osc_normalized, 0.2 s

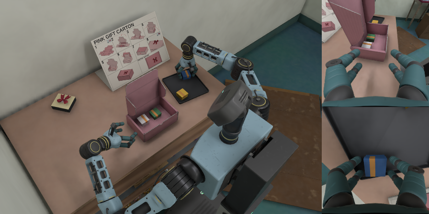R 577 -363 829, 0 -1 -100, 48 88 -1, 60, tips 19 -38 131, 19 38 131, -19 38 131, -19 -38 131. L 440 177 930, 9 -88 -47, -99 -11 0, 66, tips 18 41 131, 19 -41 131, -19 -40 131, -19 41 131. Base. Camera -181 576 2072, 43 -43 -79, -69 -73 2

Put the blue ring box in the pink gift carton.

[0.000, 0.000, 0.000, 0.000, 0.000, 0.000, 0.08, 0.000, 0.033, 0.000, 0.000, -0.034, 0.000, 0.000, -0.034, 0.000, 0.000, 0.034, 0.000, 0.000, 0.000, 0.000, 0.000, 0.000, 0.000, -0.19, 0.000, 0.000, 0.000, 0.000, 0.000, 0.000, 0.000, 0.000, 0.000, 0.000, 0.000, 0.000, 0.000, 0.000, 0.000]
